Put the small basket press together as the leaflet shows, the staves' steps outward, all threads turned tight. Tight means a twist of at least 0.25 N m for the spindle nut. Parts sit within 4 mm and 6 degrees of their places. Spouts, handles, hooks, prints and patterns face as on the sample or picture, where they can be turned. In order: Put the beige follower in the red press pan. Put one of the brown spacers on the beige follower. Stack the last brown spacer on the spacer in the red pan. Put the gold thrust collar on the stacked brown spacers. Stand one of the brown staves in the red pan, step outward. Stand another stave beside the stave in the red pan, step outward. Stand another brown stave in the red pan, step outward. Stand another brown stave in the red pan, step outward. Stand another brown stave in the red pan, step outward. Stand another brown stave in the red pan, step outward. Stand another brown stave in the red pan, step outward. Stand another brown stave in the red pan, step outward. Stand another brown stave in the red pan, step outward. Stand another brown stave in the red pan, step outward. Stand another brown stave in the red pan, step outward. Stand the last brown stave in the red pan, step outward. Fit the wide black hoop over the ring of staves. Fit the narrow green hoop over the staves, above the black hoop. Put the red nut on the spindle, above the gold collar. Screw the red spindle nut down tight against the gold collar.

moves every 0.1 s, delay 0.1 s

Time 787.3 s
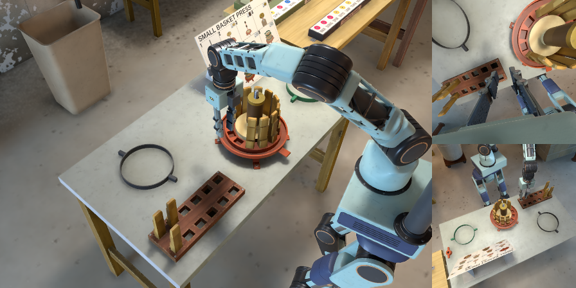C549 R500734464501600501583498556030e549631399

R457509454500536501500e488527471
R460508451500537501500e491527470
R463509449500537502500e494526471
R467509450500536502500e496524473
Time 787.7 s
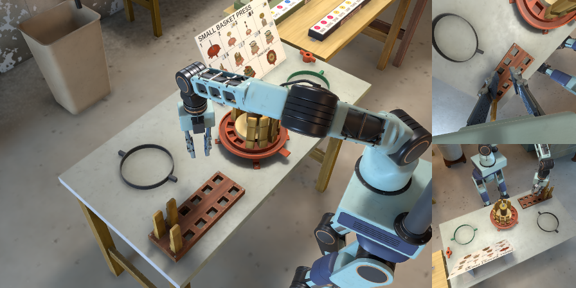C549 R482738443501600500600499505030e544643386

R469509450500536501500e497524476
R473510454500537501500e498523480
R477511461500535501500e498523483
R482514469500527501500
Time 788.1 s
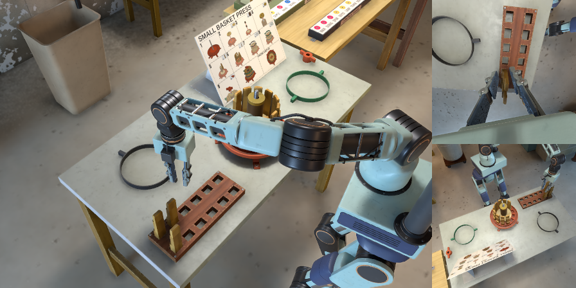C549 R470742422500600500588500453030e543654377

R486518477500517501500
R492522487500508501500
R497522496
R500518501
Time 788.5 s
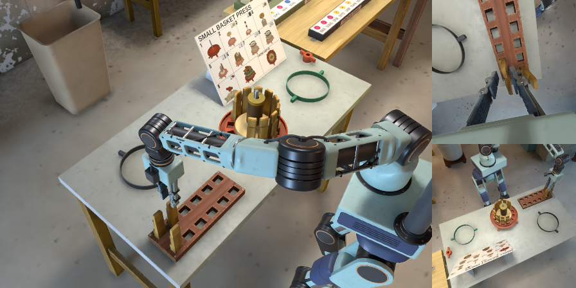C549 R465750413500600501576500435030e541660375

R501512501
R501506500
R500502500
hold
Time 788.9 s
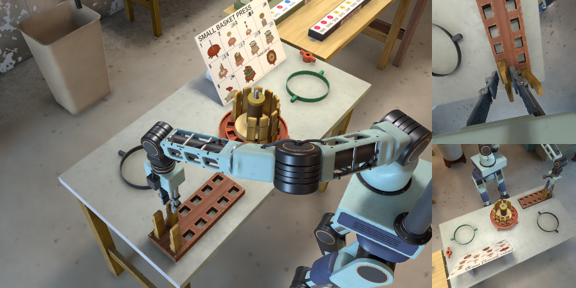C549 R465755413500600500576500435030e541661375

hold
R500500500500500500470
hold
hold
hold
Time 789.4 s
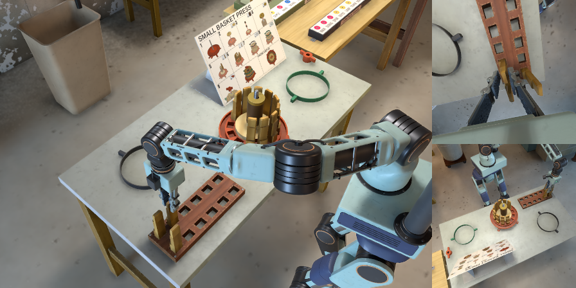C549 R465755413500600500576500435012e541661375

hold
hold
R500499500
R500494501
R500488501
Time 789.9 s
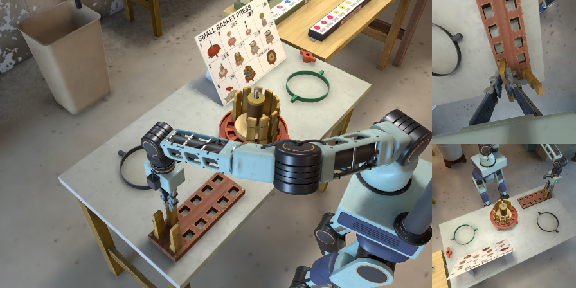C549 R465755413500600500576500435011e541661375

R500481500
R501476501e504491500
R505476510500499500500
R511479523500497500500
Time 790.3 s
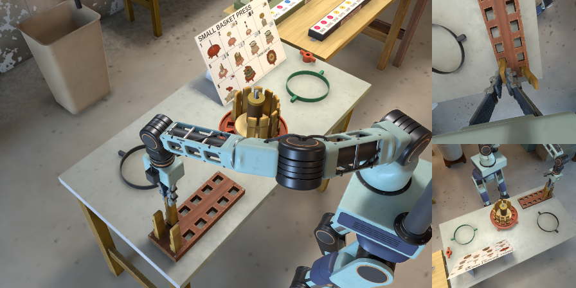C549 R466746414499600500576501435011e543657375

R518482539499494500500
R525485551500491499500e500481517
R529489556500489499500e498484519
R530492557500489499500e497485523
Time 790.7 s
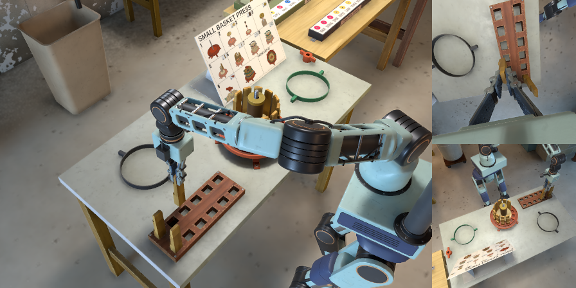C549 R474739432499600500582501443011e543648382

R530494557500491500500e497486526
R529495557500491500500e496488527
R529495556501491499500e496489529
R530494557501491499500e496490532
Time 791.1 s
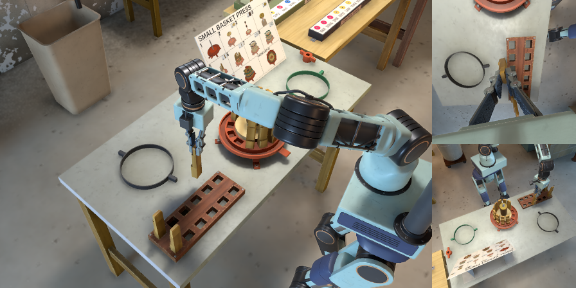C549 R486736457499600499590501456011e541642395

R530494557500491500500e496492534
R530494558500492500500e496493537
R529495557501492500500e497495538
R528495556501491500500e498497539
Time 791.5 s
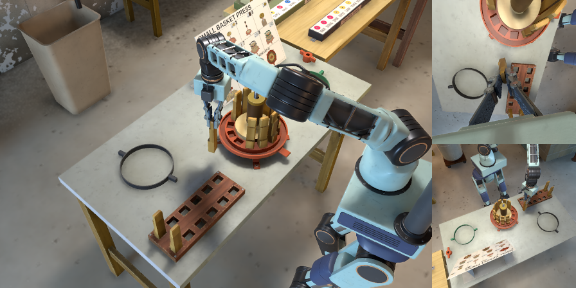C549 R499734483499600499595500468011e539639411

R528494554500491500500e500499540
R526495550500493500500e501500538
R519496538501495500500e501501528
R512498523501496500500
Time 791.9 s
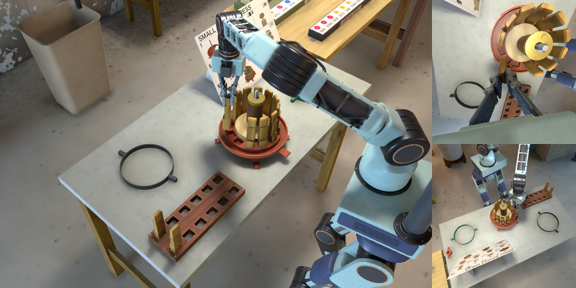C549 R510732506499600499598501479011e539639427

R505499510
hold
R500500499
R500500499
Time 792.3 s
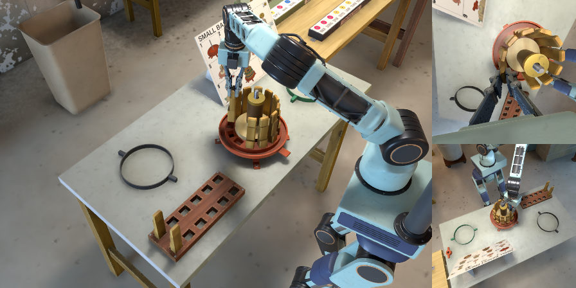C549 R512731510499600500598501482011e539639429

R500500500
R500504500
R500510499500500501500
R500514498501500501500
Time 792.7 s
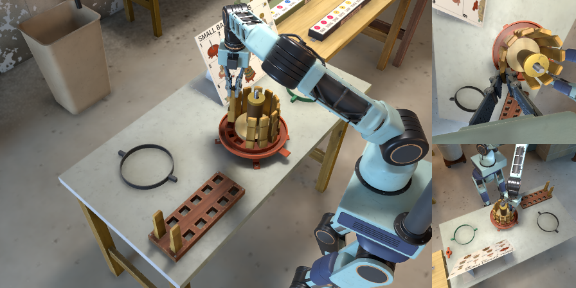C549 R512733510499600500598501482011e539640429

R499515498
R499514498
R500514500
R501515501
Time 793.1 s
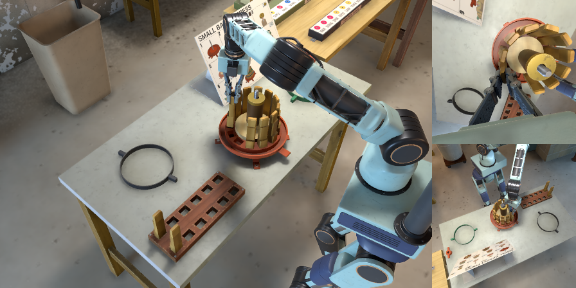C549 R512739509499600501598502482011e538642429

R500514500
R500509499
R500503500e498503498
R500500500500500501500e498502498
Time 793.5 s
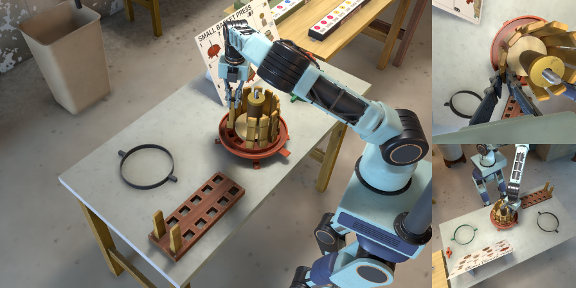C549 R512744509498600501598502482011e537643429

Re499501499
hold
R500500500500500500519
hold
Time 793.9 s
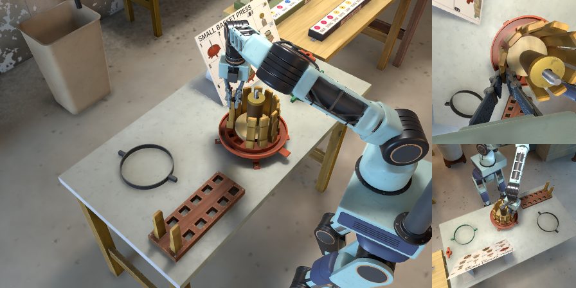C549 R512744509498600501598502482012e537644429

hold
hold
hold
R500496500
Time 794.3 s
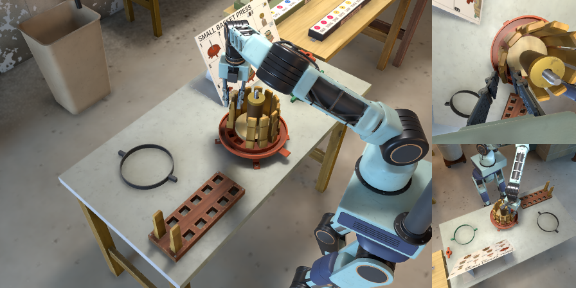C549 R512744509498600501598502482030e537644429

R500491500
R500485500
R500480498
R497480489500501500500
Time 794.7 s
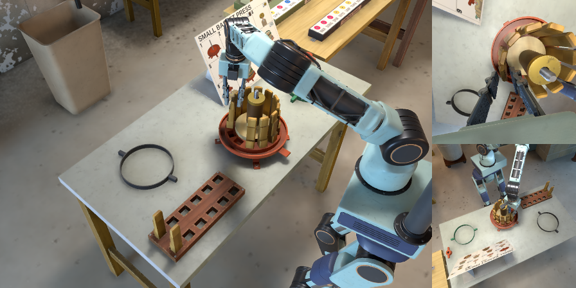C549 R512739509498600501598502482030e538641428

R492483476500503500500
R485490459500505500500
R480495446500508499500e503496456
R478500441499509499500e503501454
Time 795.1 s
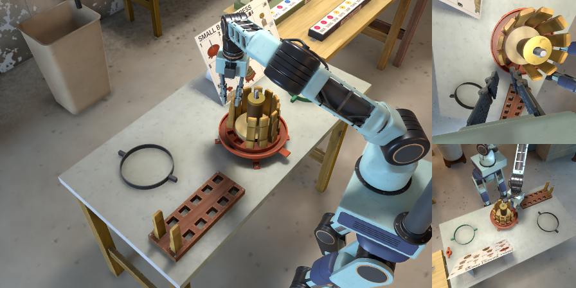C549 R508733496497600501597503476030e541636414

R477504440499509499500e505502456
R477505440499508500500e507503457
R477505440500507500500
R477506440500507500500
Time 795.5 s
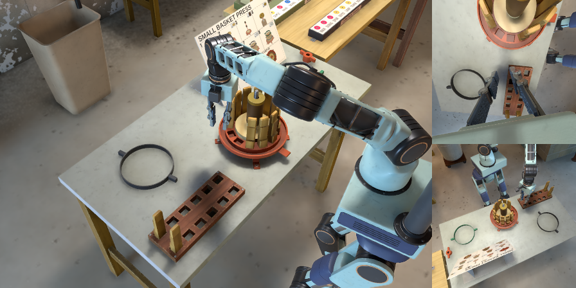C549 R498734469498600501593502464030e544638395

R477507440499507499500e508509464
R477507440499507499500e508511467
R477506441499507500500e509511469
R477506440499507501500e509512471
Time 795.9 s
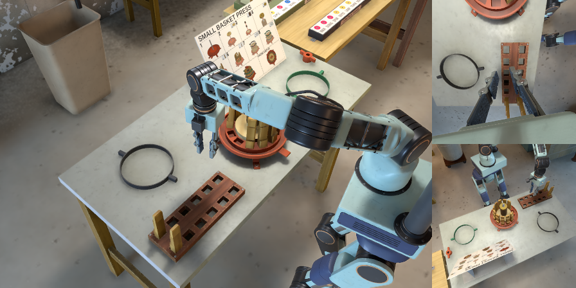C549 R489737443499600501589501454030e548642380

R477506439499508500500e508513473
R476507440499508500500e506514477
R476508440499508500500e505516479
R477510440499509500500e504518481
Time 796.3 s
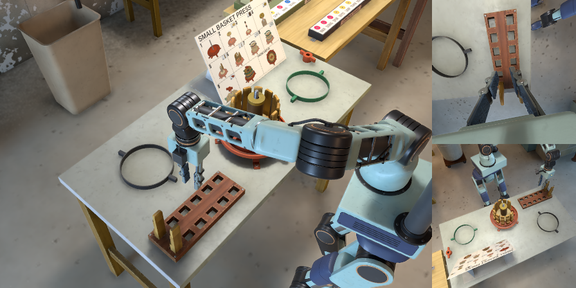C549 R479740416499600500583501444030e551649369

R478512443499509501500e502519483
R483515455499506501500
R488517470500503501500
R493520485
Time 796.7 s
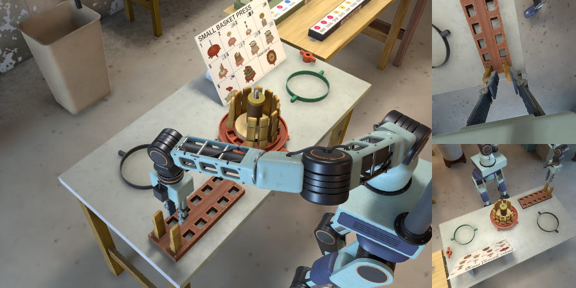C549 R471745394500600500576500436030e552657363

R498521496499501500500
R500518501
R499512501
R500506500
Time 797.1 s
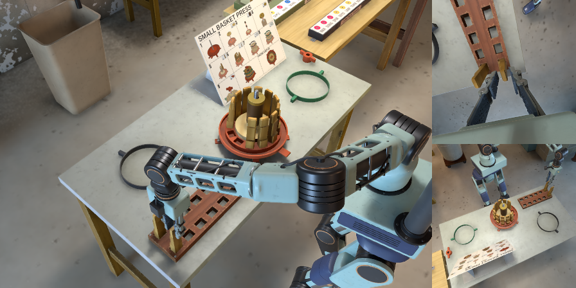C549 R470754391500600500576500434030e550660363

hold
hold
hold
R500500500500500500470
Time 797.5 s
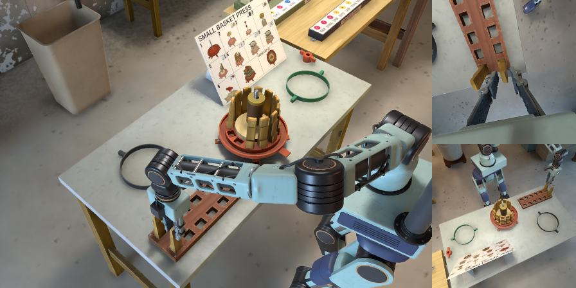C549 R470754391500600499576500435030e550660363

hold
hold
hold
hold
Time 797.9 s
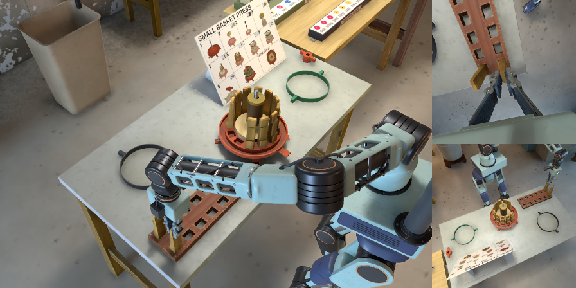C549 R470755391500600499576500435011e550660363

hold
R500497500
R500491500
R500484500e504495499
R500478500
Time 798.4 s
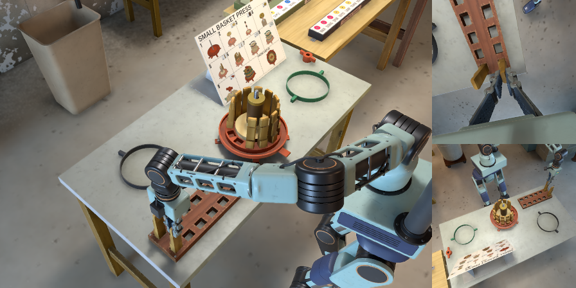C549 R470752391500600499576500435011e551659363

R502477506500498500500
R506478515500496500500
R511481530500492500500
R517484544500486500500e501481512
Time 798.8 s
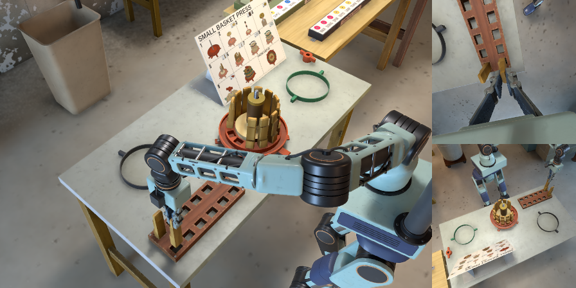C549 R472743396499600499579500438011e552652366

R522488554500482499500
R524491556500482499500
R524493557501482499500e497482522
R524495556501483499500e495486522
